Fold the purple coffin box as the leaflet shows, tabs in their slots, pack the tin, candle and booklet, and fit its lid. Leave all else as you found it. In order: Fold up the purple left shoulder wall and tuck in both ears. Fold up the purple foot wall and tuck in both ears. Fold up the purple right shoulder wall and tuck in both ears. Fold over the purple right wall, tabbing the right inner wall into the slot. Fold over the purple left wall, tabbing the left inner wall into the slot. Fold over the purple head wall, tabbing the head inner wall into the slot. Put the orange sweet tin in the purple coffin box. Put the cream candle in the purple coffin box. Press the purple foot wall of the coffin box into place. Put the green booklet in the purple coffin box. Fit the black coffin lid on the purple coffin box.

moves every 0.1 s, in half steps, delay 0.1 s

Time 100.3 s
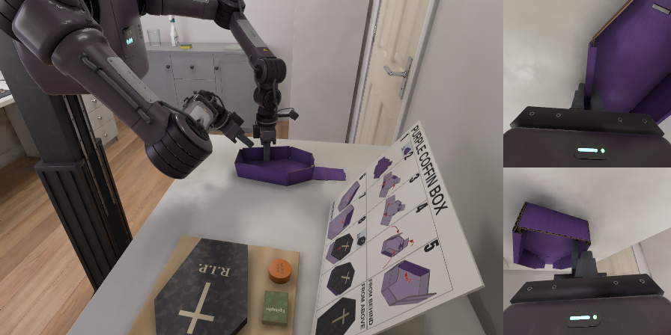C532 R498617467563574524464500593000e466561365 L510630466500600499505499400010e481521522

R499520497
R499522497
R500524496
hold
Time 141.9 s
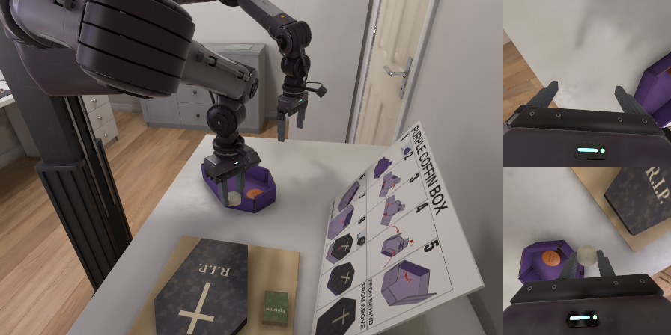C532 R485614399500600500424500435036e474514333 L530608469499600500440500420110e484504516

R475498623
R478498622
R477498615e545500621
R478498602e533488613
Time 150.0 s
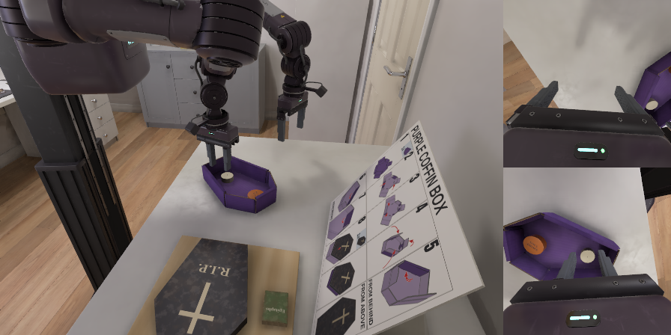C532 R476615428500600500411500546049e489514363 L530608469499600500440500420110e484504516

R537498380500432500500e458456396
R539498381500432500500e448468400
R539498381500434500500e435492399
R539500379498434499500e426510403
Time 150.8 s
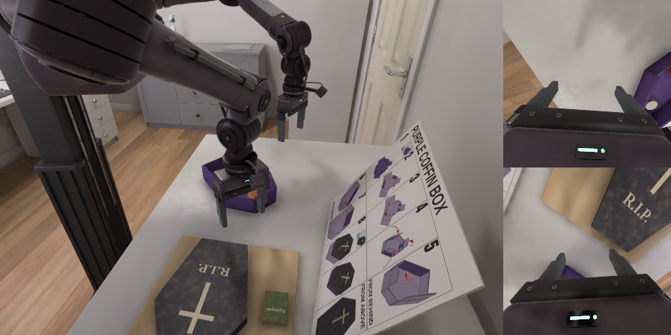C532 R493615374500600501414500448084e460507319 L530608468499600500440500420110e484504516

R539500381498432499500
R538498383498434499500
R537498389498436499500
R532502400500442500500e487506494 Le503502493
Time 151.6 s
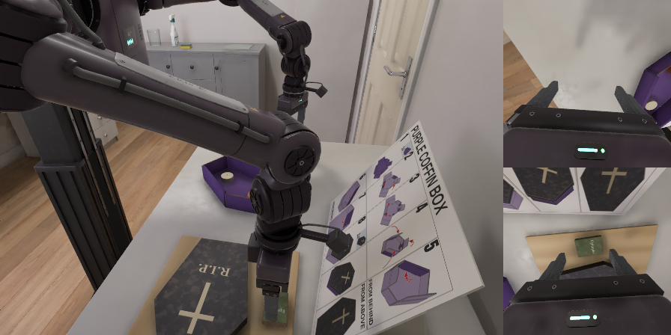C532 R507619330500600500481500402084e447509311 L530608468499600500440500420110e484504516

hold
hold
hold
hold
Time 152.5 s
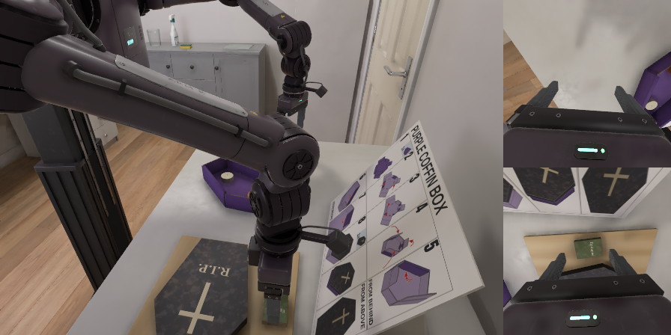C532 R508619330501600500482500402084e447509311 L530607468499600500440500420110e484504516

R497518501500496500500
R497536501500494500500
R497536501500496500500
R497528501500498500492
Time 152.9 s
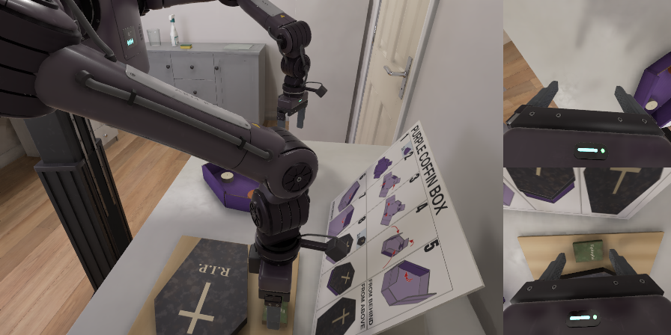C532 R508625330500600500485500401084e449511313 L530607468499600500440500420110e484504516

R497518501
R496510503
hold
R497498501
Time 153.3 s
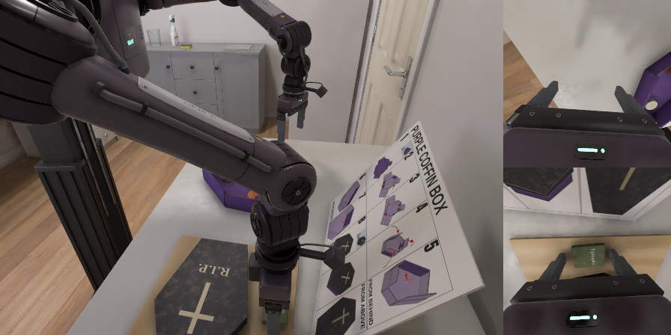C532 R507628330500600500485500401076e451512313 L530607468499600500440500420110e484504516

R497498501500500500492
hold
R499498502500500500492
hold
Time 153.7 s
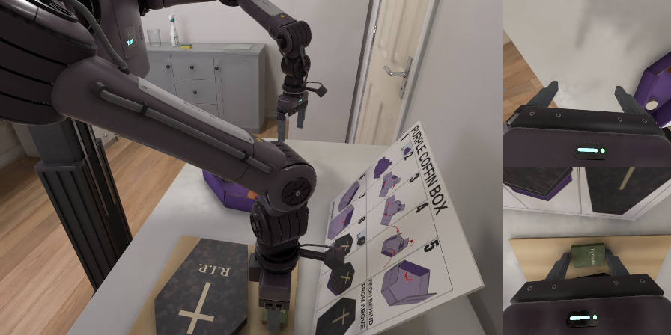C532 R507628330500600500485500401060e451512313 L530607468499600500440500420110e484504516

R497496501500500500492
hold
R499498502498500499492
R498492504
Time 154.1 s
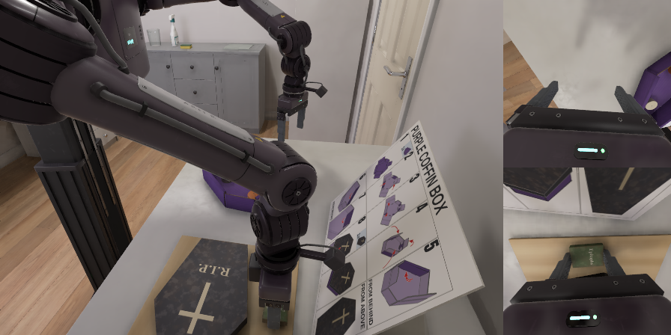C532 R508628330500600500485500401059e451512313 L530607468499600500440500420110e484504516

R496464503
R497436507
R489432541502508501500
R482446580500518500500
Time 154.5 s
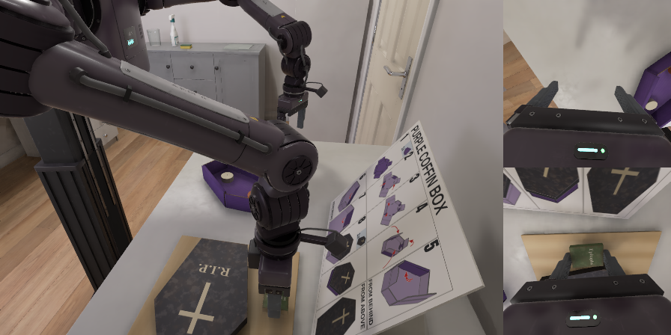C532 R507617334500600501482501402059e447509311 L530607468499600500440500420110e484504516

R477470604500522500500e527492513
R475490619500524500500e545494521
R475500623499526502500
R473500622499526502500
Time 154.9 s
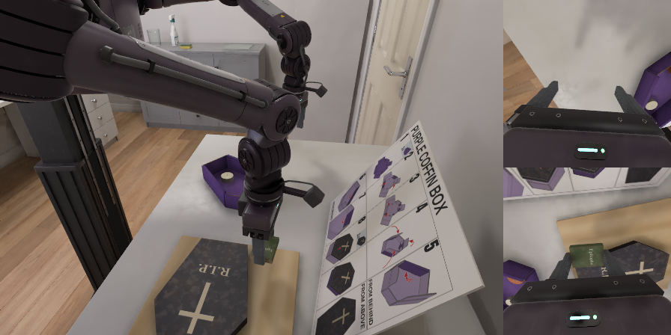C532 R502614359500600500465500406059e454508315 L530608469499600500440500420110e484504516

R473498622502526501500
R471498621503526499500
R471498621500526500500e571512565
R473498622500526500500e573514579
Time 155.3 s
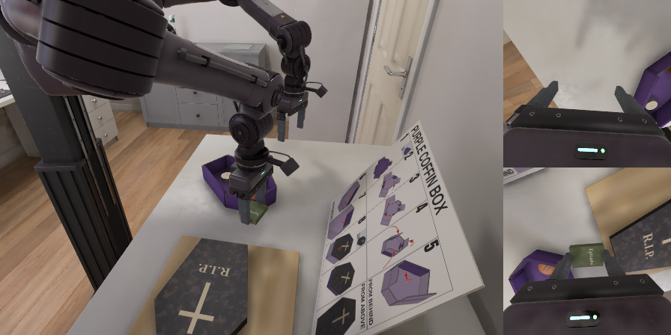C532 R497614383500600500449500414059e464511322 L530607468499600500440500420110e484504516

R474498625500526500500e568522585
R473500622500526500500e561524591
R476500612500524500500e551524593
R478498602500522500500e541516586
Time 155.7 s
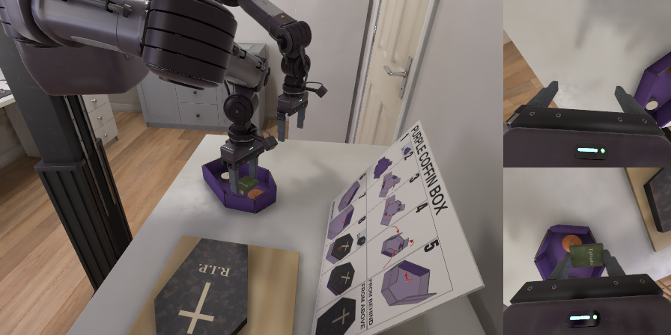C532 R492614413500600500432500427059e482516346 L530608469499600500440500420110e484504516

R480498579503518499500e528510573
R485498555503512499500e517502552
R492498527500506500500e510500531
R497498505500502500500e503498508
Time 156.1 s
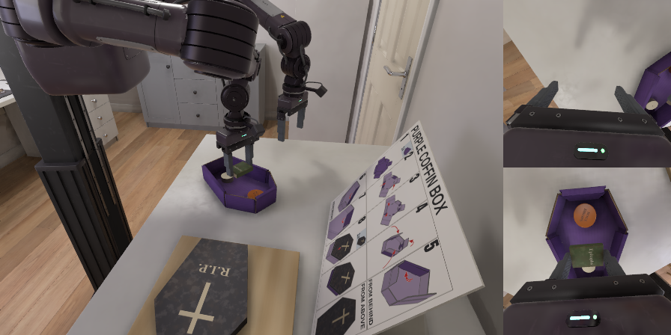C532 R489614426500600500425500434059e487517358 L530608469499600500440500420110e484504516

hold
hold
hold
hold
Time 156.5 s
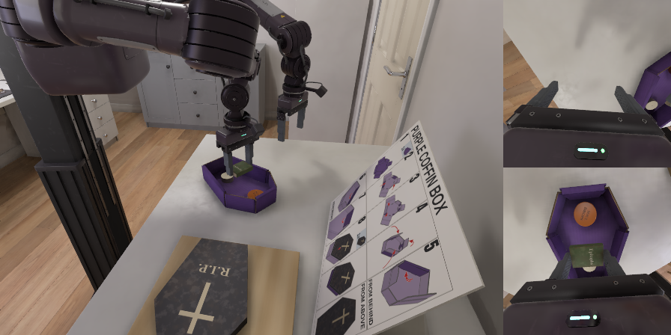C532 R489614426500600500425500434059e487517358 L530608469499600500440500420110e484504516

hold
hold
R499500497
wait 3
R496516500
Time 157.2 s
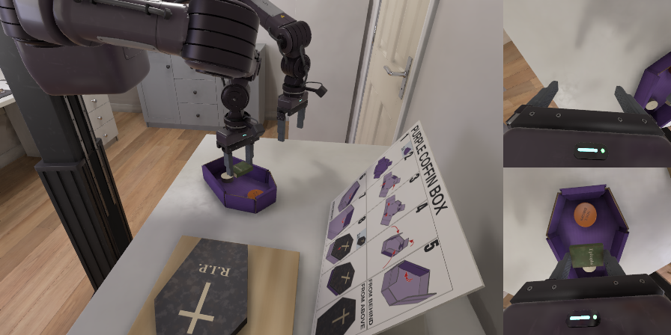C532 R489614425500600500425500434059e487517358 L530608469499600500440500420110e484504516

R494534499
R496548500
R497552501
R497544501
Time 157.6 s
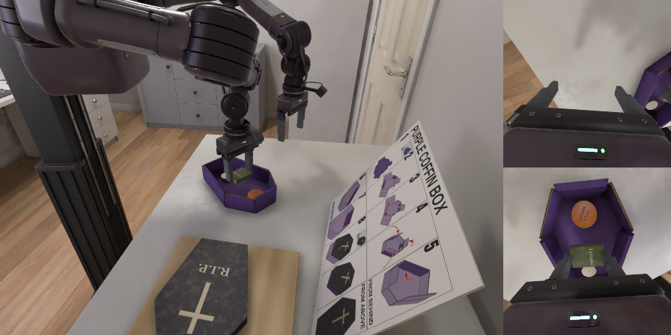C532 R489623425500600500425500434059e486523359 L530608469499600500440500420110e484504516

R498532499
R498520499
R496510498500500500515
R497504501
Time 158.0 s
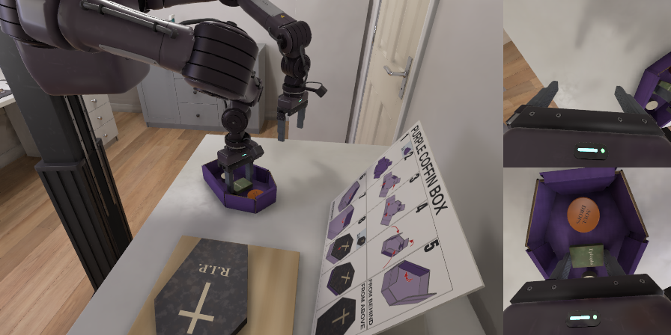C532 R489629426500600500425500434059e486526360 L530608469499600500440500420110e484504516

hold
hold
R498498499
hold
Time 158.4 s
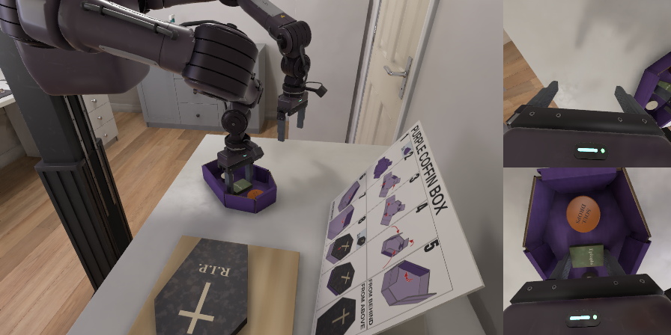C532 R489630426500600500425500434073e486526360 L530608469499600500440500420110e484504516

hold
hold
R498478499
R498456499
R498440499
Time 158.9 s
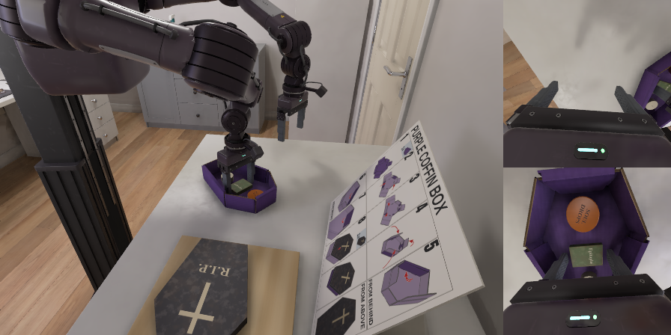C532 R489626426500600500425500434074e486523359 L530608469499600500440500420110e484504516

R497438492500504500536e503462488
R496452461500522500500
R494470424500542500500
R491488392500560500500
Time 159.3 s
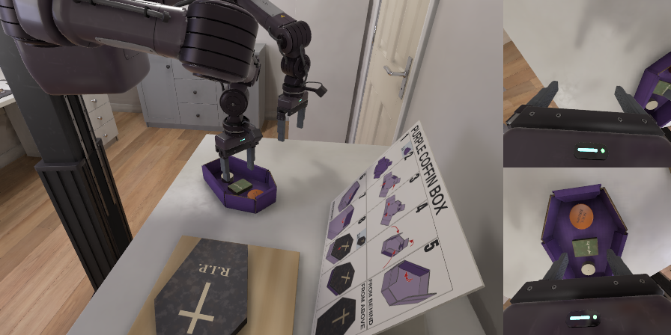C532 R489616422500600500420500440074e486518354 L530608469499600500440500420110e484504516

R489498373500570500500
R487502368499572502500
R489504369499572502500e413486399
R489504378500568500500
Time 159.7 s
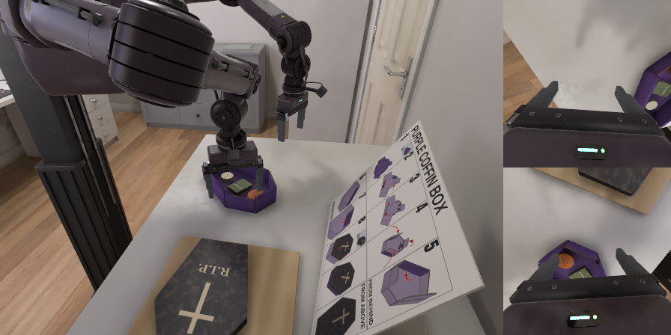C532 R487614396500600500401500487110e471517330 L530607468499600500440500420110e484504516

R491504394498560499500
R493514426498542499500
R497520459500522500500
R498514486499508502500
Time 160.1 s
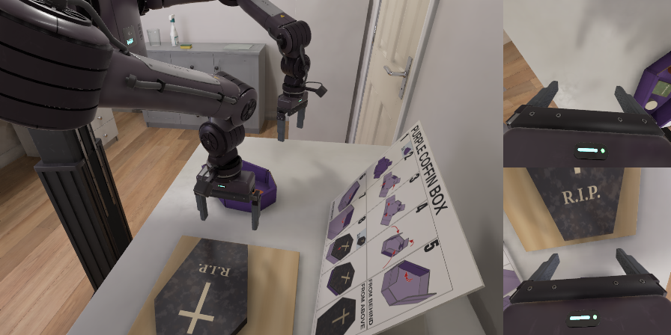C532 R485617371500600500405500533110e451515314 L530607468499600500440500420110e484504516

hold
R499498502498500499500
R497498501
hold
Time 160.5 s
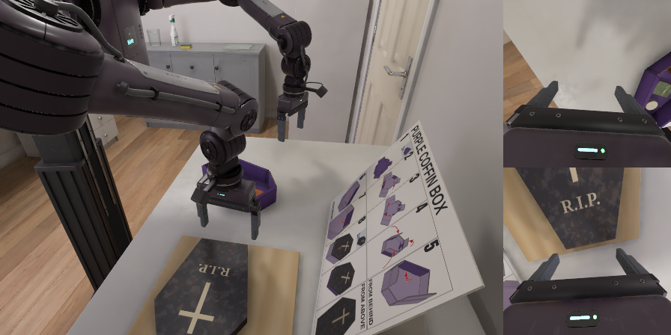C532 R485618371500600500406500535110e451515314 L530608469499600500440500420110e484504516

hold
hold
hold
R498498504
hold
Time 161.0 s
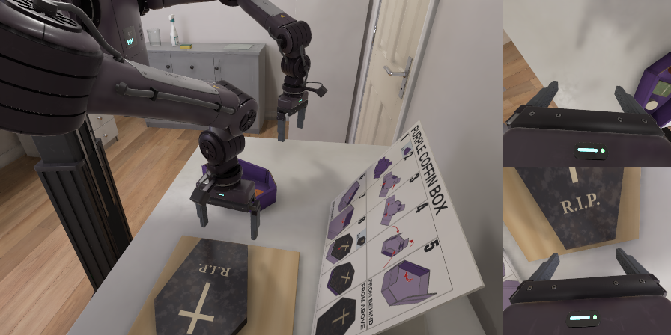C532 R485618370500600499406500535110e451515314 L530607469499600500440500420110e484504516

R498498504
hold
hold
hold
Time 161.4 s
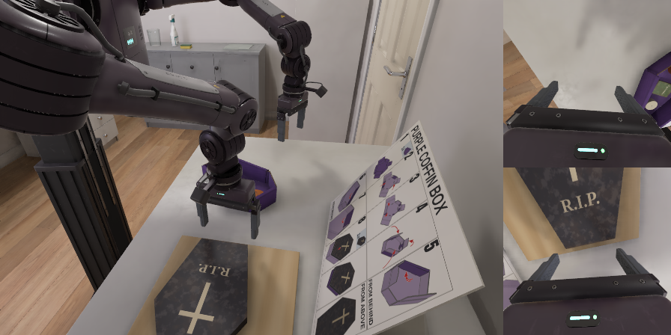C532 R485618371500600499406500534110e452515314 L530607468499600500440500420110e484504516

R495518502
R494536504503500499500
R494538504
R496530503500498500500
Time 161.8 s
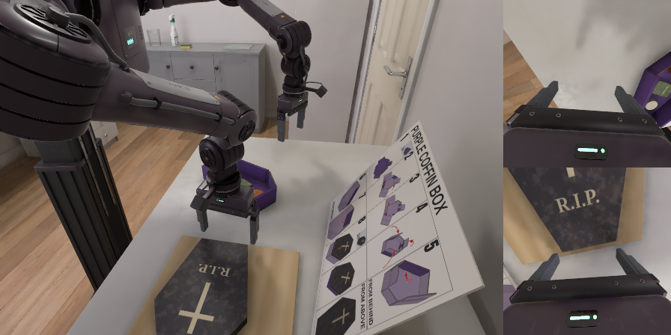C532 R484625371500600501406500534110e452518315 L530607469499600500440500420110e484504516

R492520503
R491512500500498500500
R489506499500494500500
R488500497500488500500
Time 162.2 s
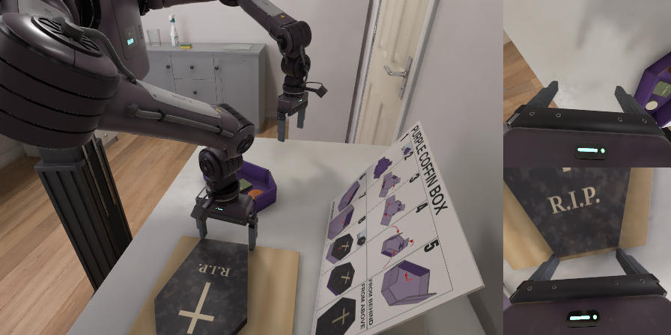C532 R483628371500600500405499532110e453519315 L530608469499600500440500420110e484504516

R491498496501486498500
R495498496501488498500
R496498494500490500500
R497498492498492499491
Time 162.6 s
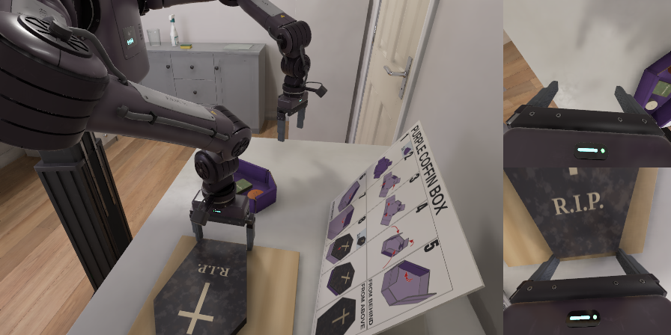C532 R481628370500600501403500523110e451519314 L530607468499600500440500420110e484504516

R496498494
hold
hold
hold
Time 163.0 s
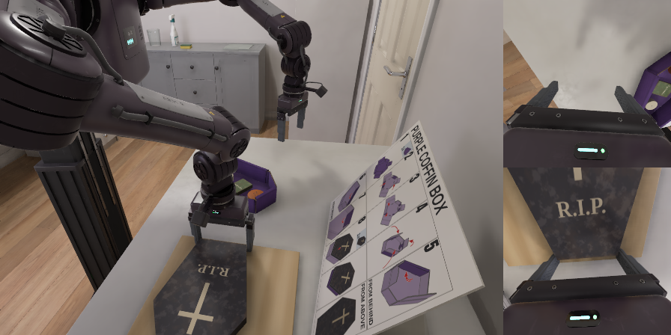C532 R481628369500600500402500521110e450518314 L530607469499600500440500420110e484504516

hold
R499494502
R499468502e501484498
R496440505500498500491
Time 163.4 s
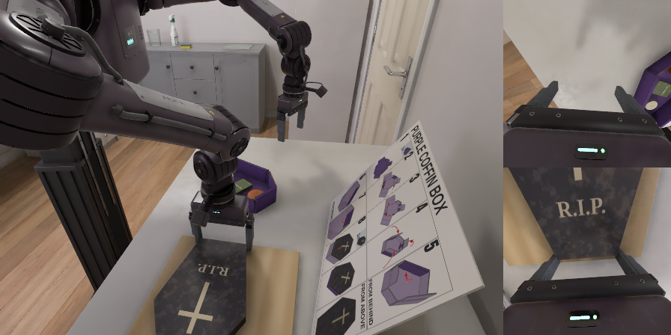C532 R481625369500600500402500521107e450517313 L530608468499600500440500420110e484504516

R484428524500490500500
R471432546499482502500
R462458571499470502500
R451486590500462500500
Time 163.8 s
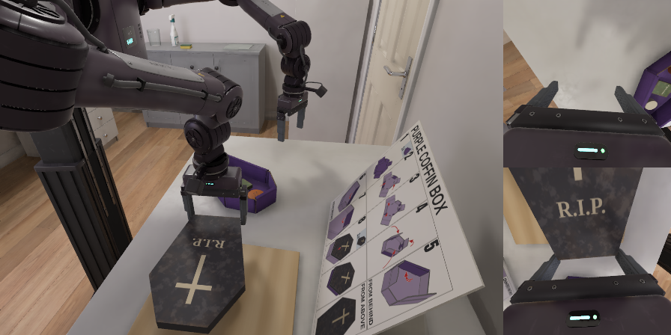C532 R477613376500600501401500511107e449514313 L530607468499600500440500420110e484504516

R445496598498460499500e587518563
R445496598500460500500e592516581
R445496598500460500500e592516596
R445498598500460500500e590506618
